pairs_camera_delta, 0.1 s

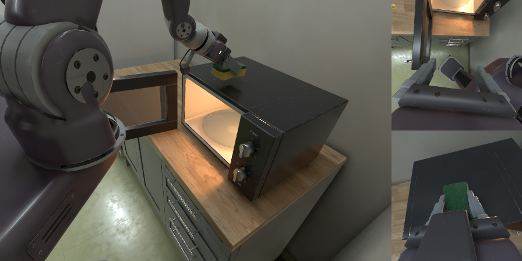R 109 -206 655, 66 23 72, 53 53 -66, 51. L -289 -193 464, 39 73 56, 37 44 -82, 94. Camera 544, 5 -79 -61

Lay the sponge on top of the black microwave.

R: position x=+11 y=+8 z=+15 rotation rx=+0.3 ry=+0.1 rz=-0.2 grip=-1 | L: position x=-1 y=+0 z=-1 rotation rx=+0.1 ry=+0.0 rz=+0.0
